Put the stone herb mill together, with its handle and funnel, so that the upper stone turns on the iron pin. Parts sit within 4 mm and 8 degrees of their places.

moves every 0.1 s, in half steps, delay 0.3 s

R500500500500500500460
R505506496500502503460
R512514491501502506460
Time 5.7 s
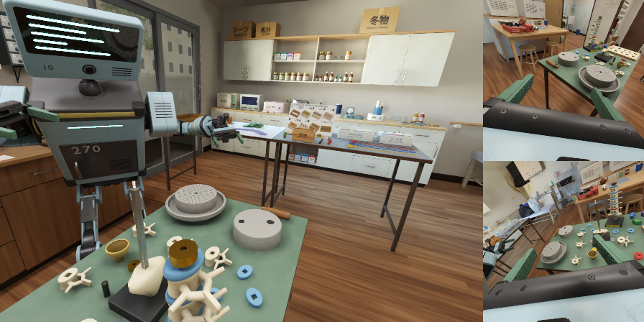C519 R377529384598521499496517402110e262562371 L491568500532526409405511470110e404570581

R525528481501506511460
R539544467504510518460
R552560456504512524464
R560572448505516529500
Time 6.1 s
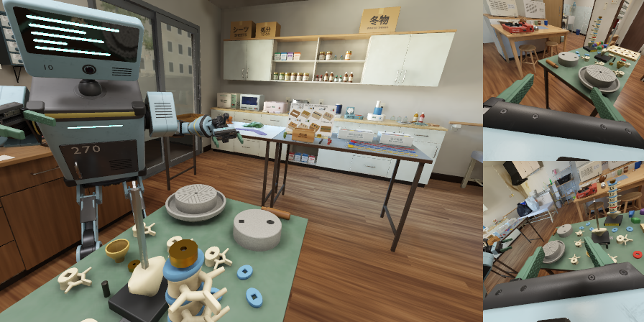C519 R379531382597524498494517402070e263563371 L491568500532526409405511470110e404570581

R565576446505518532500
R565576446505518532500
R564578443505518532500
R563576445507516531500
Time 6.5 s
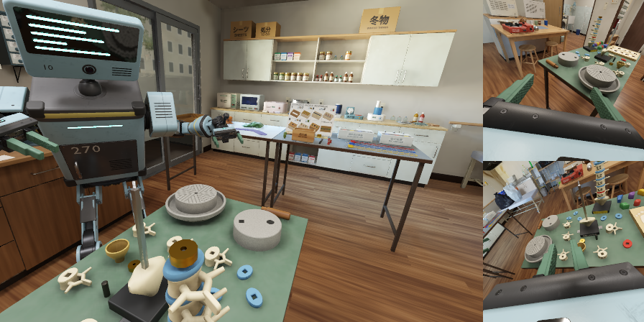C519 R392546371589545489478518404027e280565365 L491568500532526409405511470110e404570581

R562574447507516531500e580490491
R560574445505518532500
R561574444505518532500
R563574445505518532500
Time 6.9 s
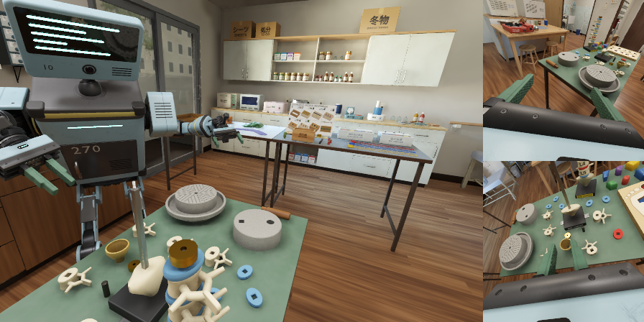C519 R405560360576562482465517408027e294566363 L491568500532526409405511470110e404570581

R563574445504518531500
R560572445504518531500
R556566450505516529500
R549558457504514524500
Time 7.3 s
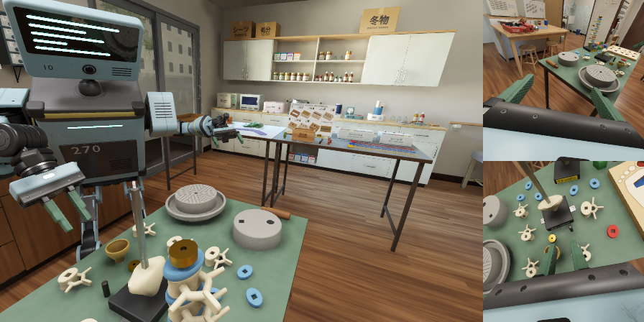C519 R420579347553581476448509415027e318562363 L491568500532526409405511470110e404570581

R539544467504512518500
R526528477501508511500
R513514487501504506500
hold
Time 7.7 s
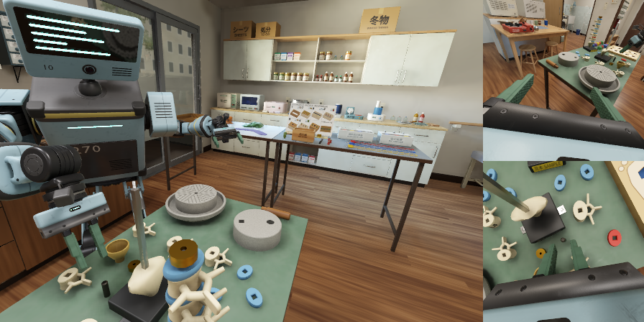C519 R430590339536590475439502421027e334559367 L491568500532526409405511470110e404570581

R501500498
hold
hold
R500502500
R502512504
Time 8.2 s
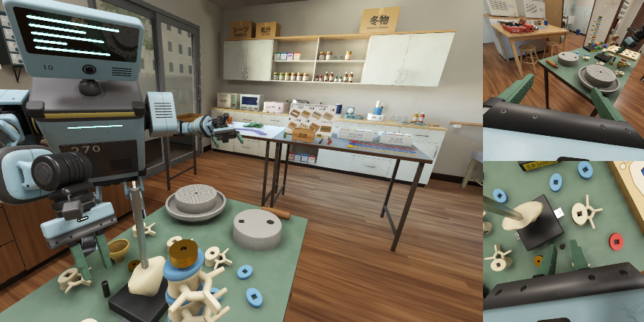C519 R432593336532591475437500422027e341556371 L491568500532526409405511470110e404570581

R505526506
R507542508499500502500
R505550506
R502544504
R499528502
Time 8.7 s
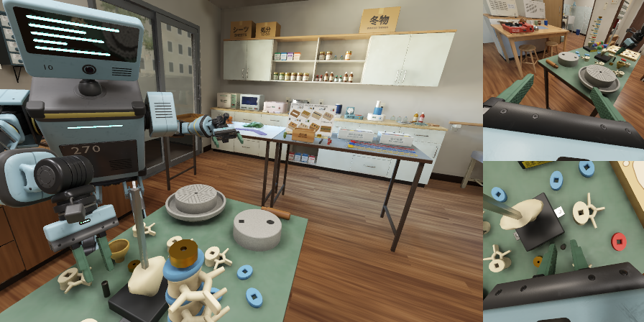C519 R433597337532591474437500422027e342559372 L491568500532526409405511470110e404570581

R499516502
hold
hold
hold
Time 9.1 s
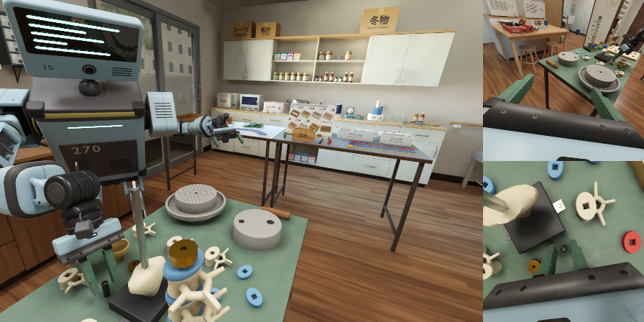C519 R433605338531591474437499422027e342562373 L491568500532526409405511470110e404570581

hold
R500500500500500500473
hold
hold
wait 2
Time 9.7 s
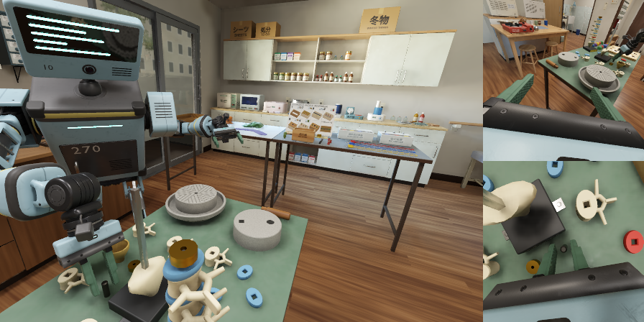C519 R433605338531591474437499422021e342562373 L491568500532526409405511470110e404570581

hold
R500492500
R500482500
R493464502500498500500
R481448505500496500500
R457444512500492500500
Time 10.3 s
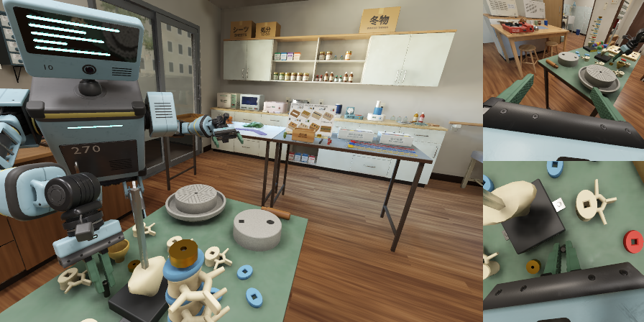C519 R433604338531591474437499422011e342561372 L491568500532526409405511470110e404570581

R430450522500486500500
R414458527503484500500
R407460529503482500500
R408460530502482501500
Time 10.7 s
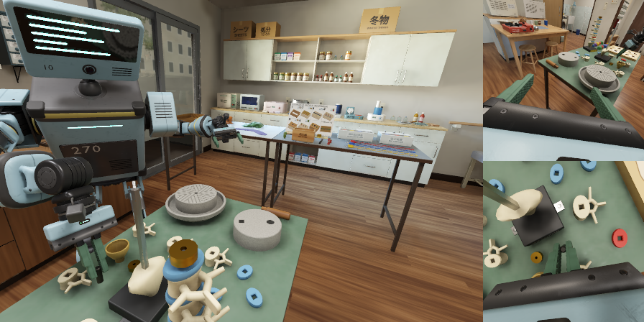C519 R429595339532591475440499420011e336559369 L491568500532526409405511470110e404570581

R405460530502482501500
R410462528502482501500
R416466526502484501500
R436474521502488501500
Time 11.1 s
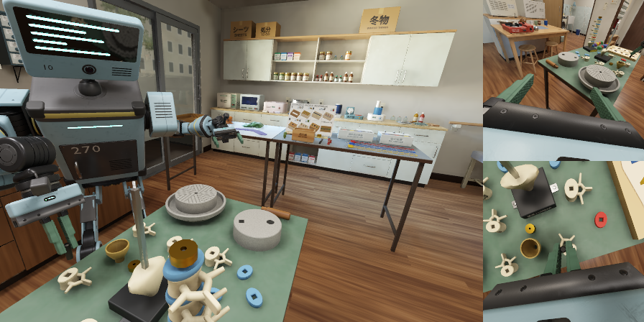C519 R407585346536591479451499413011e312560361 L491568500532526409405511470110e404570581

R459482514502492501500
R479492507502494501500
R492496504
R497500500
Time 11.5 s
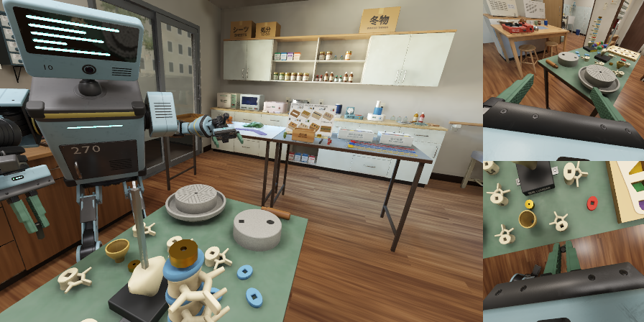C519 R392578351538591483460499408011e300559360 L491568500532526409405511470110e404570581

hold
hold
hold
hold
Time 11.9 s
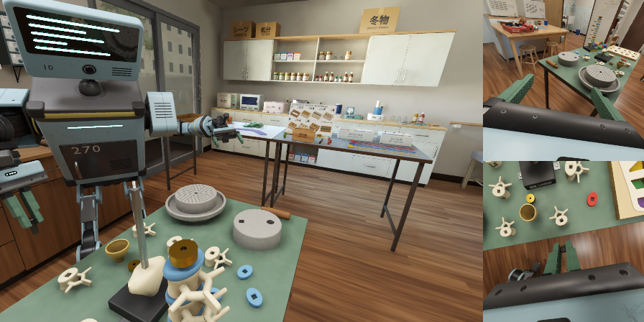C519 R389577352538591485463500407011e298558360 L491568500532526409405511470110e404570581

B499503498
B497506496
B496509494
B495512492
B494515490
B493517489
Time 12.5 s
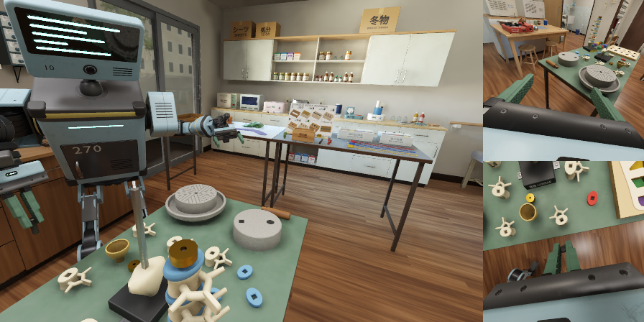C519 R389577353537591484462500408011e297558362 L492568500531526409405511471110e405570582

B492520487
B490523485
B489526483
B489528482
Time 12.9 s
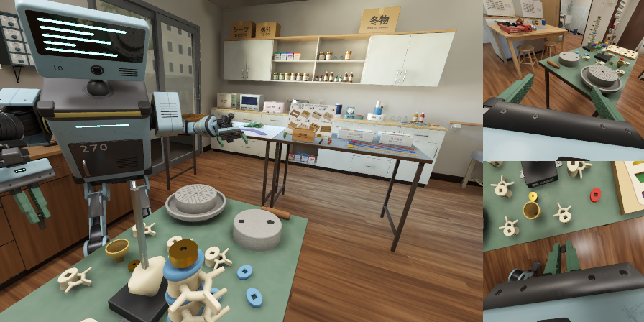C519 R390577357537591483459500409011e298558368 L497568501528526408404511474110e412570585

B488530480
B487531479
B486533478
B486535477
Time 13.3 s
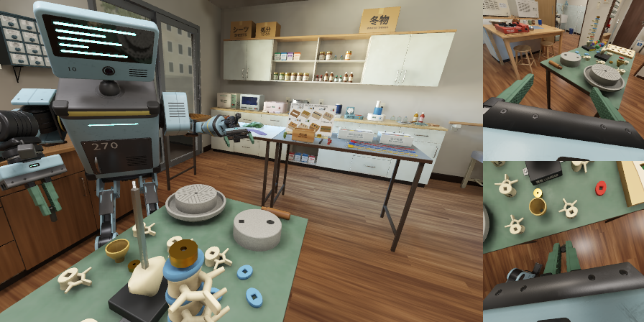C519 R390577366536591481454500411011e300558383 L506568503523526406403511479110e427570593

B485537476
B485538475
B484539474
B484539474
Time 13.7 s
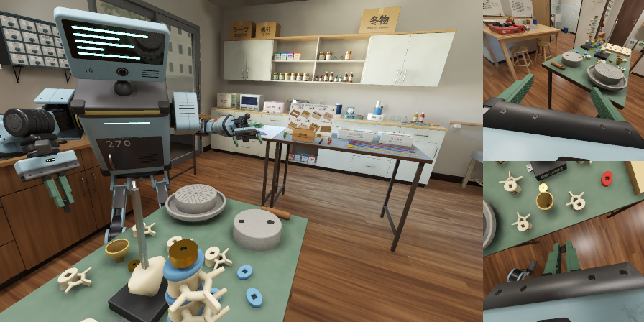C519 R391577374535591479448500414011e302558395 L515568504517526405402511485110e440570598

B484540474
B484540474
B484540474
B484540473
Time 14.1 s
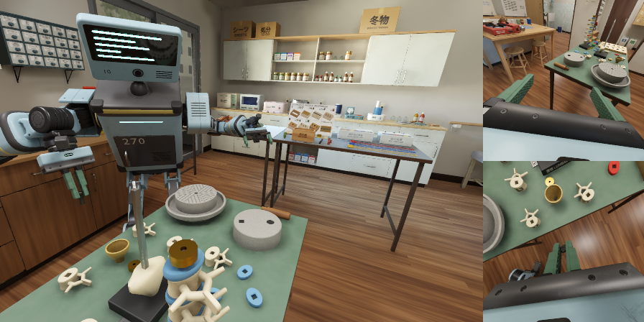C519 R394577385533591476442500419011e306558413 L527568505509526404401511493110e459570604

B484540474
B484539474
B485538475
B486536476
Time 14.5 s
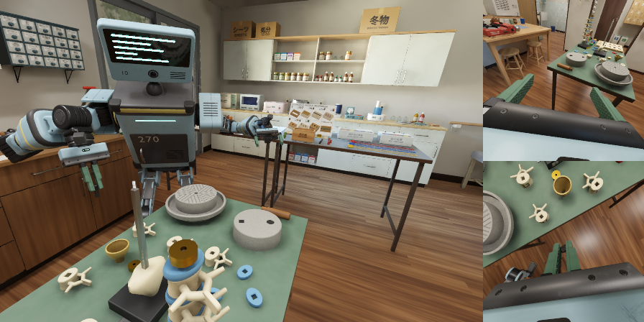C519 R398577398531591473435500424011e314558435 L541568505501526403401511502110e485570610

B486535477
B486534478
B487532479
B488530480
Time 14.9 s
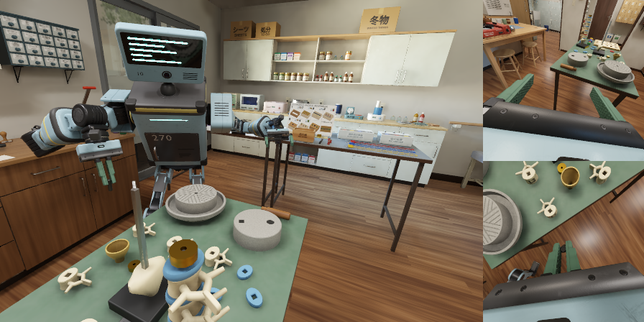C519 R401577406529591471430500429011e319558447 L551568504495526404401511508110e500570612

B488528481
B489525483
B490523485
B492521487
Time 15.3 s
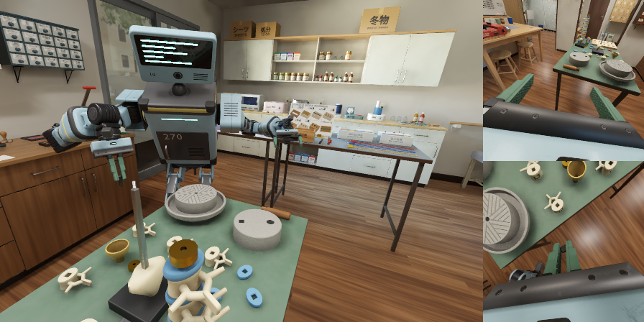C519 R406577415527591469425500434011e327558463 L562568502488526404402511515110e520570614

B493518488
B494515490
B495512492
B496509494
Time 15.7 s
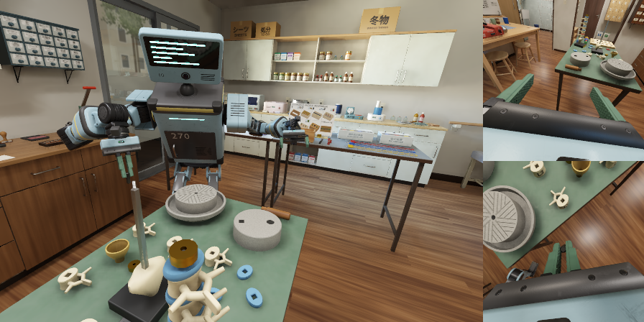C519 R409577420525591468422500437011e332558472 L569568501484526405402511519110e532570614

B497506496
hold
B500502499
B502506500
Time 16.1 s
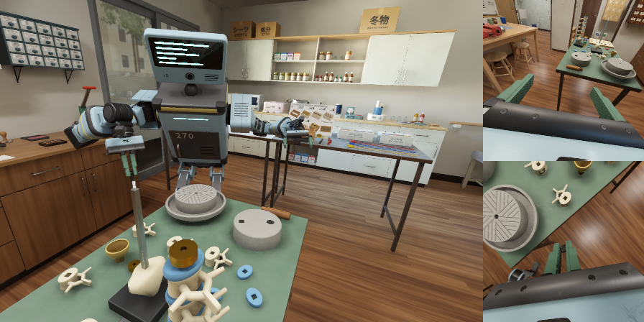C519 R410577423525591468421500438011e335558476 L572568500482526405403511521110e537570614

B505512500
B507517500
B508522500
B510527500
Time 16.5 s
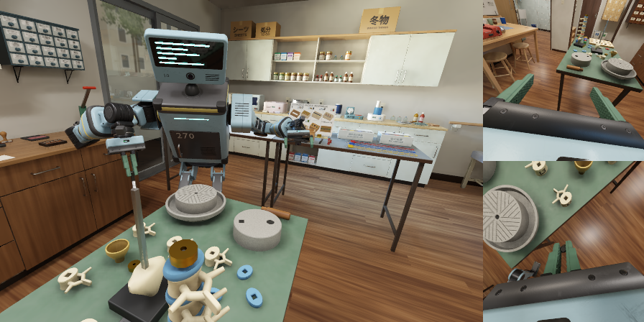C519 R411577422525591468421500438011e336558476 L573567500482526405403511521110e538570614

B512531500
B513533500
B513535500
B513536500
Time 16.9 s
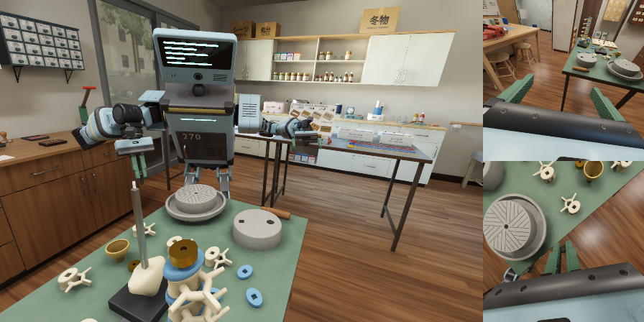C519 R421577419525591468421500438011e345558472 L583567496482526405403511521110e547570610

B513536500
B513535500
B513533500
B512531500
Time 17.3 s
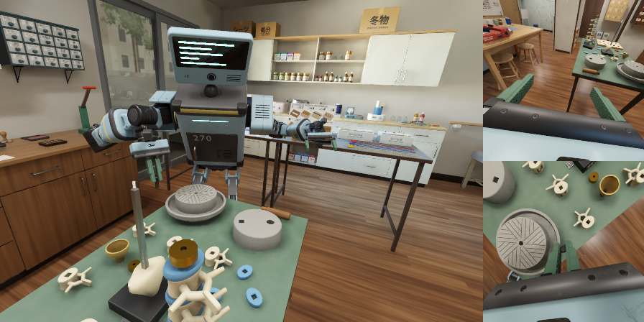C519 R439577412525591468421500438011e363558465 L601568489482526405403511521110e566570603

B511527500
B509523500
B507518500
B504512500
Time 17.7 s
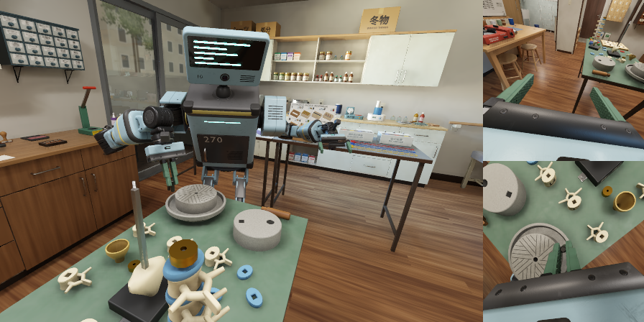C519 R452577406525591468421500438011e377558460 L614568484482526405403511521110e579570598

B502507500
hold
hold
hold
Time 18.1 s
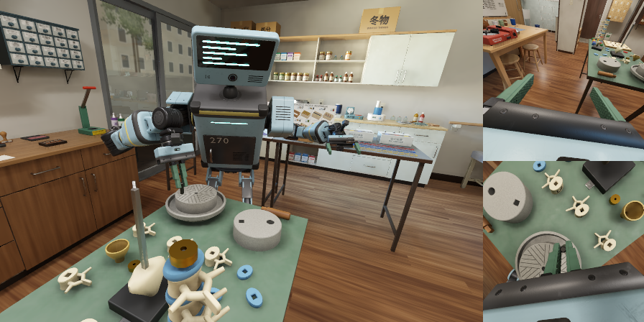C519 R458577404525591468421500438011e383558457 L620568482482526405403511521110e585570596

hold
hold
R503502510
R506506525
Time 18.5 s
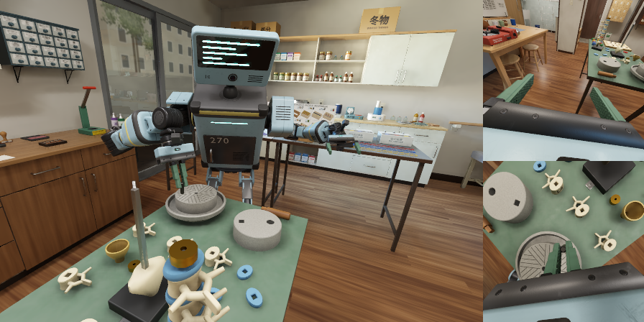C519 R458577404525591468421500438011e383558457 L620568482482526405403511521110e585570596

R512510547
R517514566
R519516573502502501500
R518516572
